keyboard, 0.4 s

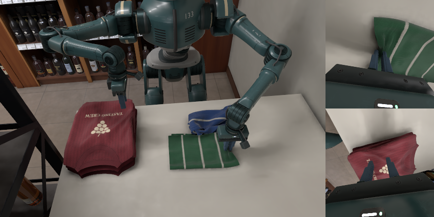R -203 698 687, 0 99 -13, 5 -13 -99, 36. L 220 865 563, -4 100 -1, -100 -4 -4, 10. Base. Camera 1678, -4 73 68, 100 6 0

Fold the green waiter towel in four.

L> s1 x8
